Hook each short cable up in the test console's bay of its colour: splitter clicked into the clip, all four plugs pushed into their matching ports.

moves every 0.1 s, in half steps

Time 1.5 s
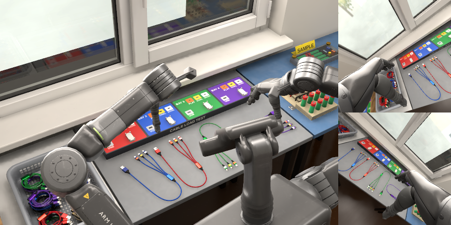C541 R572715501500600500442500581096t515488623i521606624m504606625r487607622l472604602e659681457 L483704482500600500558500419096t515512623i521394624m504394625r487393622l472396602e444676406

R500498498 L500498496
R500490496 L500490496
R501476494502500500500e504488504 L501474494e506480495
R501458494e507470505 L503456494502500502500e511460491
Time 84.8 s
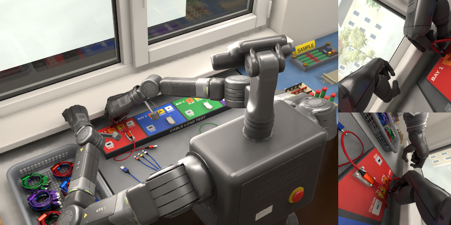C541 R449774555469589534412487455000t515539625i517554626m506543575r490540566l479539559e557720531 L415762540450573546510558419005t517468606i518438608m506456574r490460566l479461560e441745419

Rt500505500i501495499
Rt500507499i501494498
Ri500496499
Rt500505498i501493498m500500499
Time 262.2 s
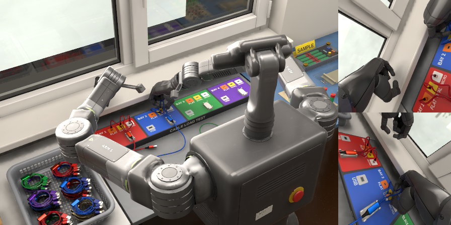C541 R491774573493600503411492545000t516537606i519553608m507545563r490543556l478542551e587696546 L442756561470595505503507400005t517468606i518439608m507457574r490460566l479461559e439704458

R500498498502516502500
R500500498m500500501r500500501
R500502498
R502504498e496498498
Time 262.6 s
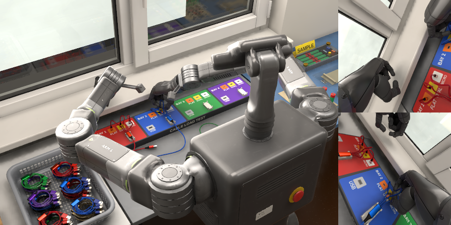C541 R491774573492600504414491551000t517537606i519553608m507545563r490543557l478542551e587697546 L442756561470595505503507400005t517468606i518439608m507457574r490460566l479461559e439704458

Rt501505498e496498498
Rt502506498i501495497r500500499
Rt501505499i500496498m500500499
Rt502506498i501495497
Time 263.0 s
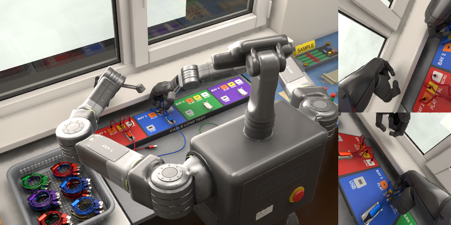C541 R491774573492600504414491551000t517537606i519553608m507545563r490543556l478542551e587697546 L442756561470595505503507400005t517468606i518439608m507457574r490460566l479461559e439703458

Rt502507498i501494497
R502500498t502508497i501492496 L498498496
R502496496t502509496i501491495 L493498493
R502494496500510502500 L489498491
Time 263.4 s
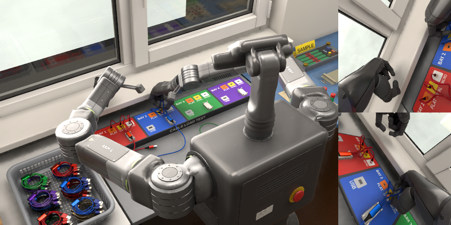C541 R491774573492600504414491551000t516537606i519553608m507545563r490543556l478542551e587696546 L441756561470595505503506400005t517468606i518439608m507457574r490460566l479461559e438704458

R500496498498526502500t502508496i502492495 L487498489
R502496498496538504500t502506498i501495497 L487498489
R500496498498542504500t502504498 L487498489
R502498500498542504500t501505498e488516497 L489498493
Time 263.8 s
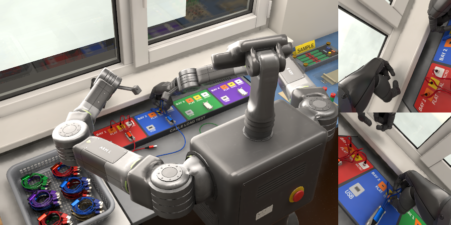C541 R492774573491599505428490569000t517537606i520553608m507545563r490543556l478542551e587700546 L439756559470595505503507400005t517468606i518439608m507457574r490460566l479461559e437704456

R500498498498542504500
R502498498498542504500t501505498
R502498498498542504500 L502496498
R502500500498532504500m500500501
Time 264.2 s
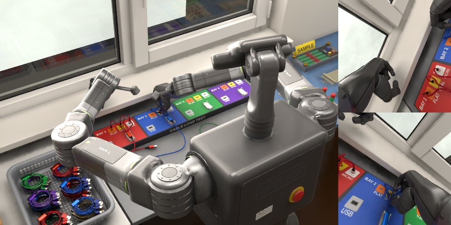C541 R492774573489599506453490588000t517537606i520553608m507545563r490543556l478542551e584703545 L438756559470595505503507400005t517468606i518439608m507457574r490460566l479461559e437704455

R500502498500516502500
R500502498
hold
R502502500t502507497i501494497
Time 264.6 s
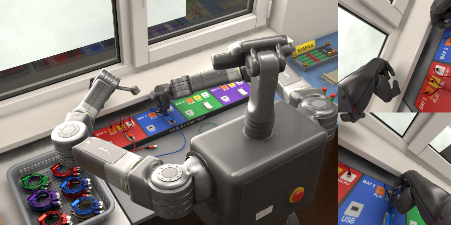C541 R492774573489599507459489591000t516537606i520553608m507545563r490543556l478542551e583704544 L438756559470595505503507400005t517468606i518439608m507457574r490460566l479461559e437704455

Rt502508496i501493496m500500499
R502502498i501492495
Rt502509495
Rt502510495i499491494
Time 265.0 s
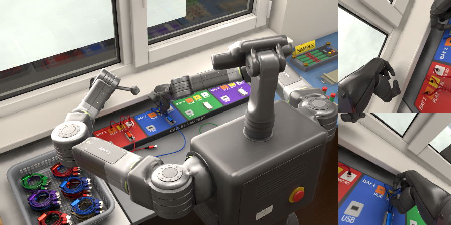C541 R492774573489599507459489591000t517537606i523552608m507545563r490543556l478542551e583704544 L438756559470595505503507400005t517468606i518439608m507457574r490460566l479461559e437704455

Ri498492495
R500502498500502500500
R502502498500504502500
R504504498e498498500
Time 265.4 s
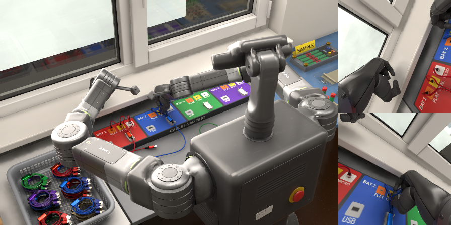C541 R491774573489599507461489591000t515537606i519553608m507545562r490543556l478542551e582705544 L438756559470595505503507400005t517468606i518439608m507457574r490460566l479461559e437704455

hold
R504506498
hold
R504508498
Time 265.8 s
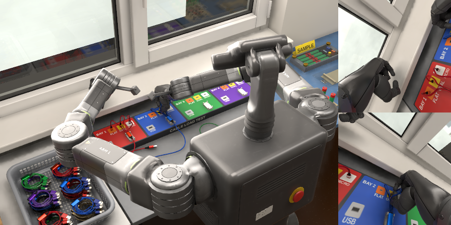C541 R491774573488599507461488592000t516537606i519553608m507545562r490543556l478542551e582704544 L438756559470595505503507400005t517468606i518439608m507457574r490460566l479461559e437704455

hold
R504508498
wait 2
R504504498t504514493i503487492
R502500498t504515491i503485490
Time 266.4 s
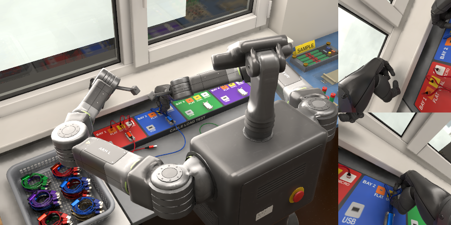C541 R492774573488599507461488592000t516537606i519553608m507545562r490543556l478542551e582704544 L438756559470595505503507400005t517468606i518439608m507457574r490460566l479461559e437704455

R500498500496494500500
R500496502494488505500t504516491
hold
Rt503512494i502488493
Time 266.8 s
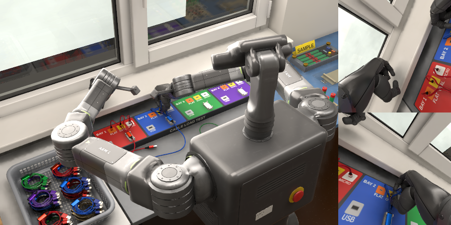C541 R491774573486599504457490590000t516537606i519553609m507545562r490543556l478542551e584704545 L438756559470595505503507400005t517468606i518439608m507457574r490460566l479461559e437704455

Rt503508496i501492495
hold
R500500500 L500498498
R502502500
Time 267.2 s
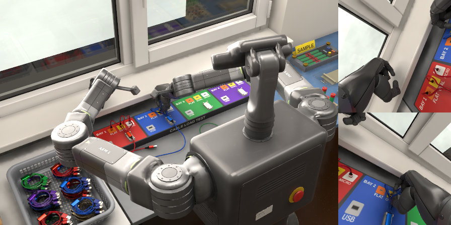C541 R491774573486599504457490590000t515537606i519553609m507545562r490543556l478542551e584704545 L438756559470595505503507400005t517468606i518439608m507457574r490460566l479461559e436704455

R502502498t503509496i502491495
R502504498t503511495i502490494
Rt503512494i502489493
Rt503514493i502487491
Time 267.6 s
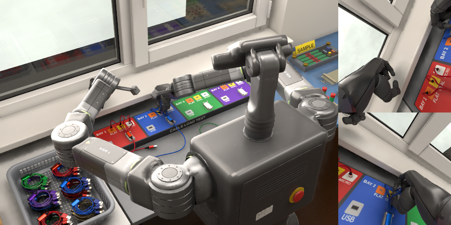C541 R491774573486599504457490590000t516537606i520553609m507545562r490543556l478542551e584704545 L438756559470595505503507400005t517468606i518439608m507457574r490460566l479461559e436704455

Rt503515492i502486490
Rt504516491i503485489
Ri503485489
R502502498
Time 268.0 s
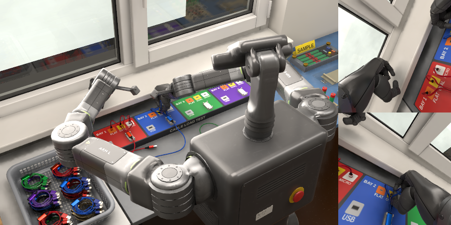C541 R491774573486599504457490590000t515537606i519553609m507545562r490543556l478542551e584704545 L438756559470595505503507400005t517468606i518439608m507457574r490460566l479461559e437704455

R502498498
hold
R502496498
R502498498t504515492i503486490
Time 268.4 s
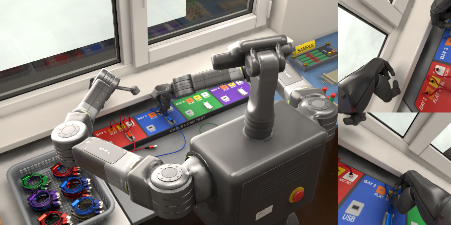C541 R491774573486599504457490590000t515537606i519553609m507545562r490543556l478542551e584704545 L438756559470595505503506400005t517468606i518439608m507457574r490460566l479461559e437704455

Rt504514492i503487491
R502502498t503509495i502491494
Rt503508496i502492495
Rt503509496
